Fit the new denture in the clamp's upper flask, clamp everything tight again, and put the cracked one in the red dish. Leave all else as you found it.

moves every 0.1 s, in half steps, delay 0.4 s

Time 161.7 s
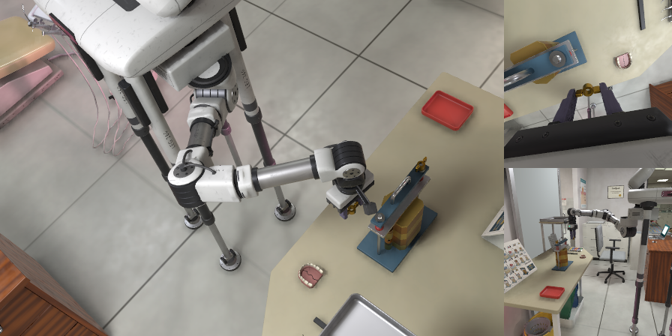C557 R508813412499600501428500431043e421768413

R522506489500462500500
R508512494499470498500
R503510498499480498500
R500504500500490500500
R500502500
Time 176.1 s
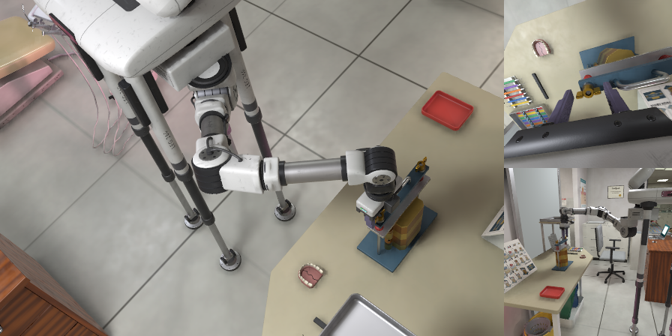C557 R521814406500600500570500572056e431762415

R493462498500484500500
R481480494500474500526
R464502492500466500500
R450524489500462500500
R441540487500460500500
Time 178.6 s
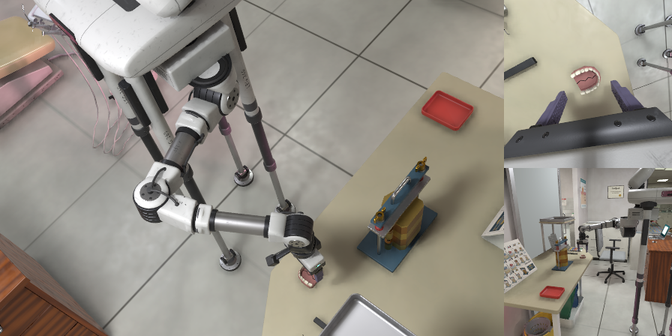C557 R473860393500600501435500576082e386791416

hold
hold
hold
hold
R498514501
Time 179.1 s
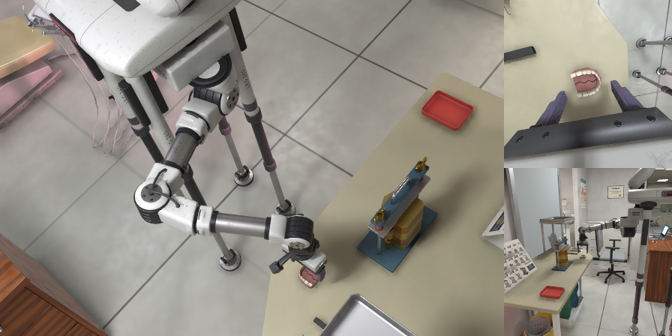C557 R473862393499600500425500567082e386792416

R498530501502500499500
R498546501
R500552500
R501542502e500526500
R500526500e498520501
R500512500
hold
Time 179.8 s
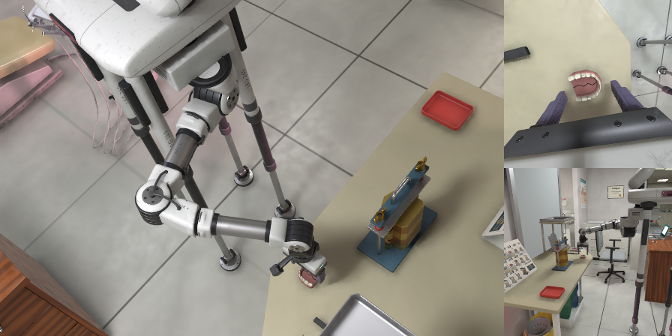C557 R473869394500600501425499567082e386796415

hold
R500500500500500500466
hold
hold
hold
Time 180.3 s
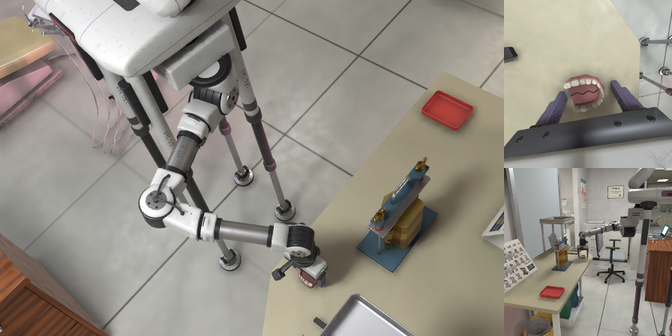C557 R473874394500600501426500567082e387799415

hold
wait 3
R501488502
R505474506
R516458528
R531452552
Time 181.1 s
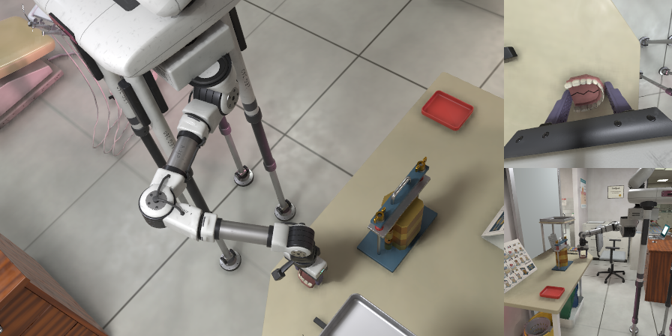C557 R473874394500600501426500567060e387799415

R546456576
R557466587
R563476596
R565482596
R569486594e570502481
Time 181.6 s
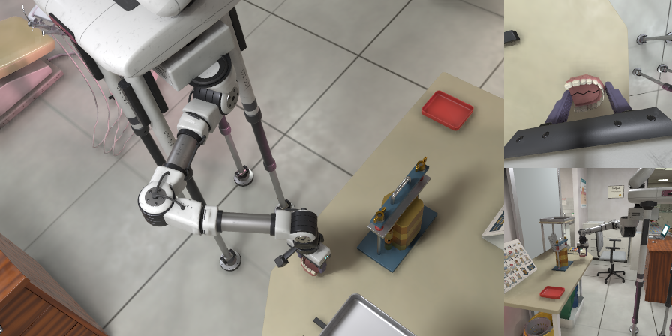C557 R478864403500600500426500567060e389794414

R570488592e584504483
R570492592500502500500e592504487
R572492591
R573496590
R575494589
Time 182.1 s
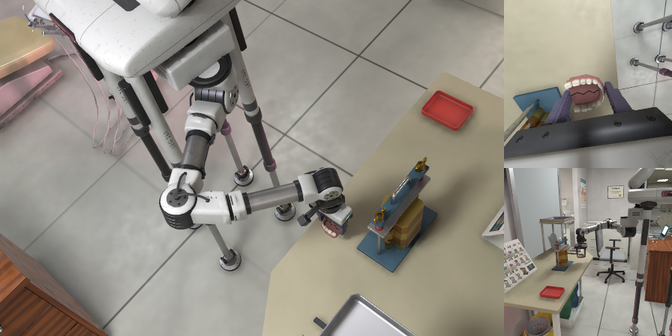C557 R496860428500600500426500567060e407792409

R575498589
R577498588
R578500586
R580500585
R581500584e610510541
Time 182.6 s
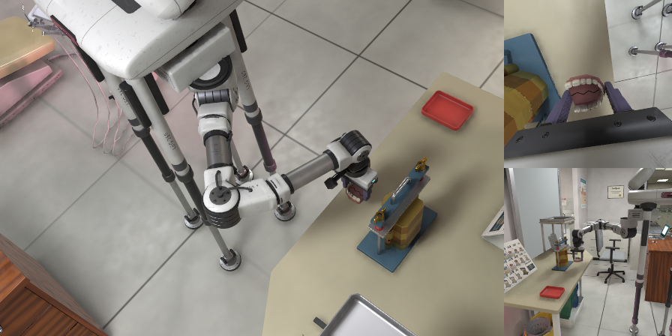C557 R515858452500600500426500567060e435792410

R580500583e604510548
R582502581e598510552
R584504580
R585502579
R585504579499500498500
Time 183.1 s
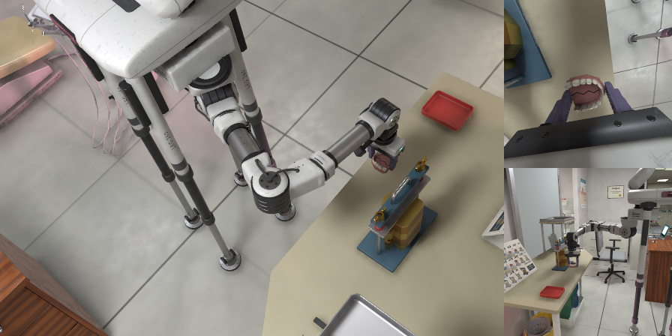C557 R535858475499600500426499568060e464793419

R586504576
R587504575
R590504573
R592504571
R591506570
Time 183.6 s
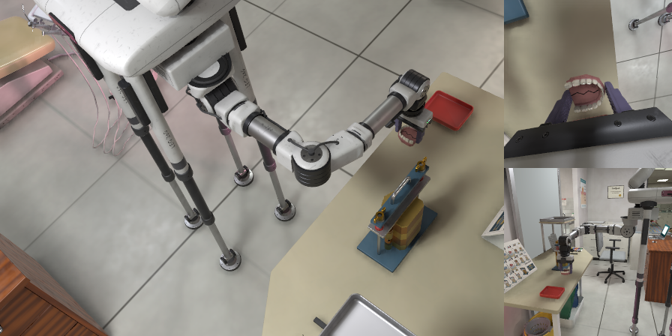C557 R557859496499600500426499568060e488795438

R586506563
R570504548
R550500531
R528500514
R516500505499500498500
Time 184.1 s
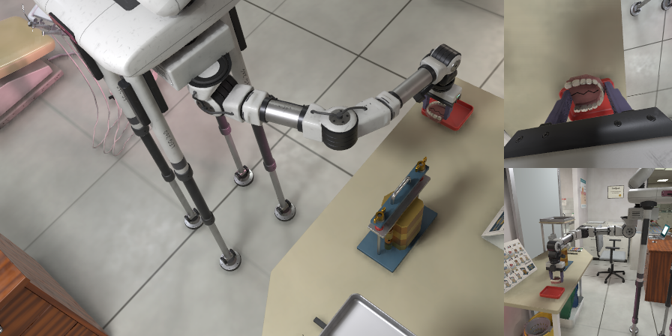C557 R580860515499600501426499568060e505797465

hold
hold
hold
hold
hold
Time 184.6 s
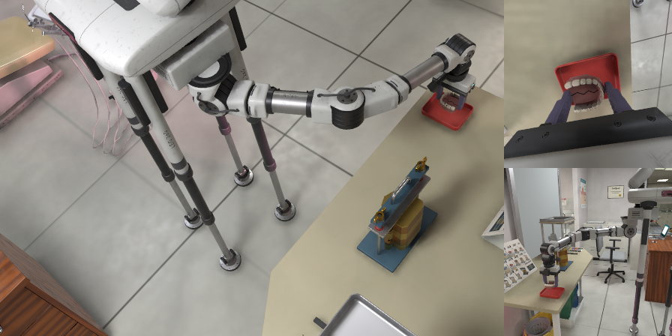C557 R588861520500600500426500568060e509797476

R501518504
R499536508
R499552508
R501554504
R500542503
R500526500
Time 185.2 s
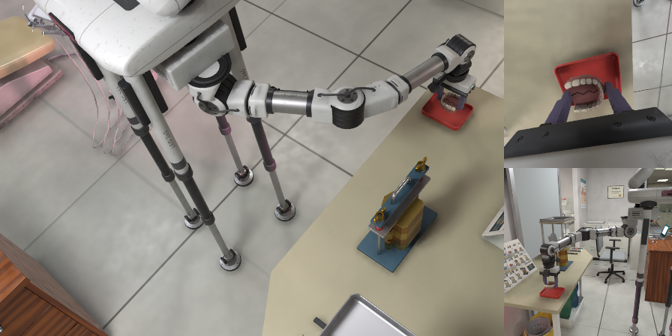C557 R588864521500600500426500568060e509799477

R500512500499498498500
hold
hold
hold
R499506498500500500512
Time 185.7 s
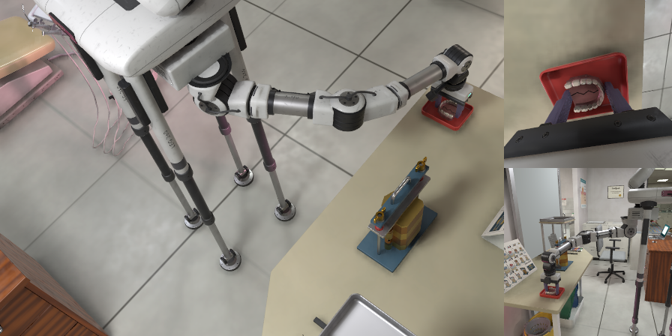C557 R588873521500600500426500567060e509803478

hold
hold
hold
hold
hold
R500494500
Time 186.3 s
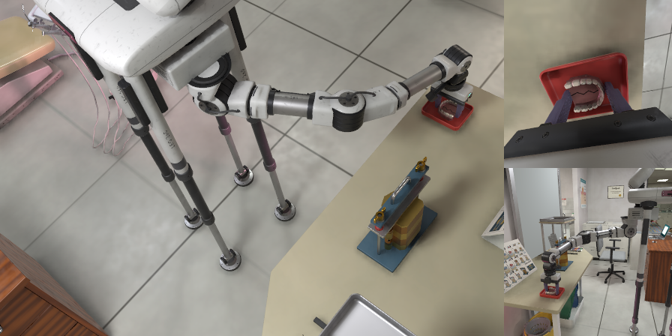C557 R588873521500600501426500567067e509804478

R500482500
R499456498
R493426498
R478406497500500500538
R455402493
R437406489
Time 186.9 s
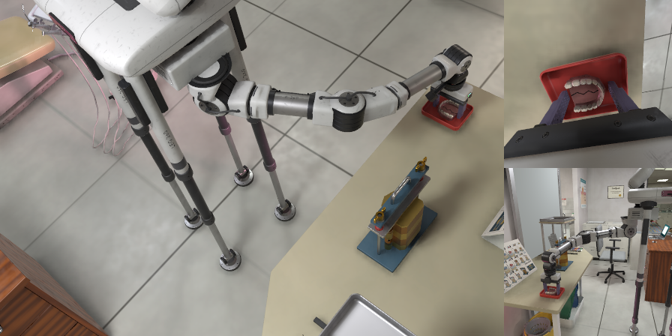C557 R587871521500600500426500567072e509801477

R426412487
R432426488
R447446492
R468468496
R484486499
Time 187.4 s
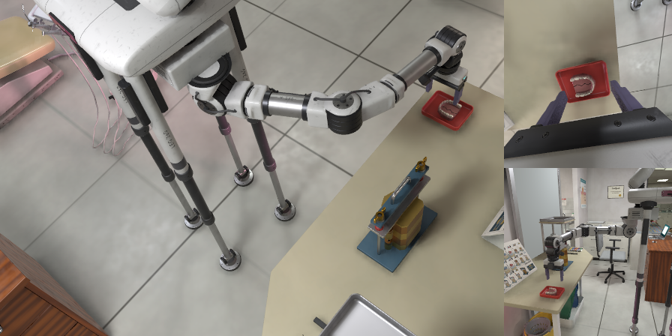C557 R577847519501600500426501567095e504788462

hold
hold
hold
hold
hold
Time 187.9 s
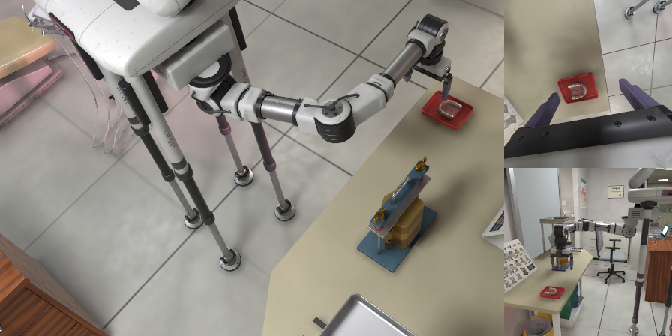C557 R567837518501600500426501567110e500784456

hold
hold
hold
hold
hold
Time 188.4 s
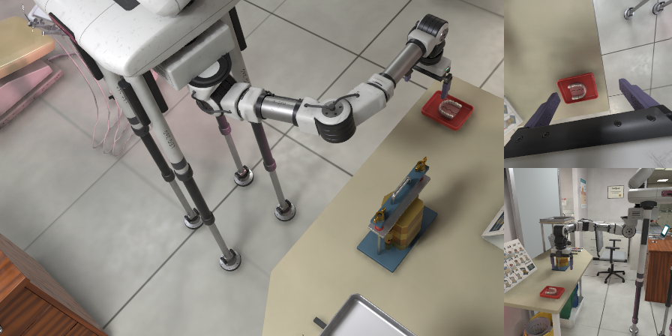C557 R567837518500600500426500567110e501784456

hold
hold
hold
hold
hold
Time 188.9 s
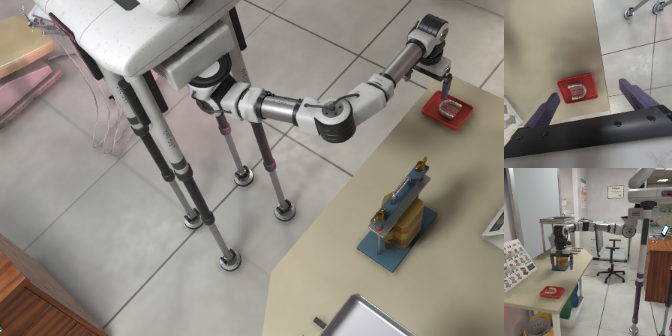C557 R567837518500600500426500567110e501784456

done
